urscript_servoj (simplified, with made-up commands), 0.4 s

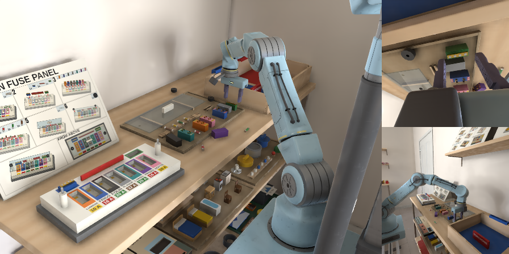R joints 35 45 -7 66 -18 81 23, 552 -395 61, 0 0 -100, -100 -3 0, 52. Torso joints 425. Base. Camera -158 892 677, 50 -73 -47, -81 -59 5
servoj([0.6112, 0.7896, -0.1257, 1.1566, -0.3131, 1.4183, 0.4058])
rq_move(71)
set_torso([0.425])
set_base([0.000, 0.000, 0.0000])

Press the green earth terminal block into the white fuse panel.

servoj([0.6143, 0.8130, -0.1239, 1.1884, -0.2804, 1.3604, 0.4348])
